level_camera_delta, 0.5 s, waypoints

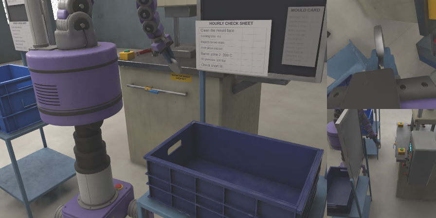R 21 296 1419, 40 88 27, 72 -48 51, 14. Base. Camera 1278, -2 37 93, 100 6 0

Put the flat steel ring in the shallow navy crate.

R492488294483546543486 B500500500
